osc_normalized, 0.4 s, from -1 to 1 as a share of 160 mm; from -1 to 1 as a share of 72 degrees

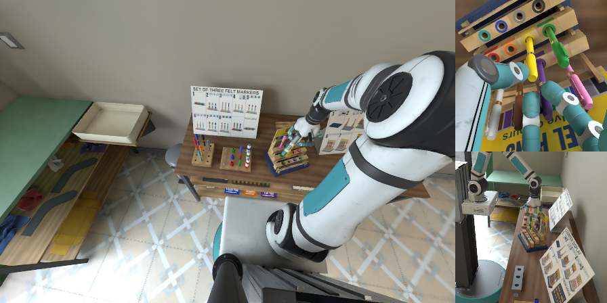R 476 -99 222, 0 4 -100, 85 53 2, 20, tips 0 -17 146, 113 -37 129, 11 15 147, -10 15 146, -113 -36 129. Base. Camera 10 193 844, 51 5 -86, 10 -99 0

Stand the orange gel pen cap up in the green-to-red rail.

[-0.084, 0.219, 0.193, 0.000, 0.000, 0.000, 0.75, 0.000, -0.006, 0.006, 0.000, 0.000, 0.000, 0.000, 0.000, 0.000, 0.000, 0.000, 0.000, 0.000, 0.000, 0.000, 0.000, 0.000, 0.000]
